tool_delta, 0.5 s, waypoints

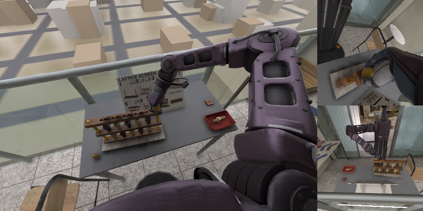R -4 441 300, 4 100 5, -69 7 -72, 20, tips 12 22 104, 20 54 105, 5 57 105, -9 36 47, -18 35 43. Base. Head -15 54. Camera 722, 0 81 58, 100 0 0

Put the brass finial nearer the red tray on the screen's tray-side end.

R498502501500506593484t503527491i498489497m499487495r500499499l500500501 B500500500
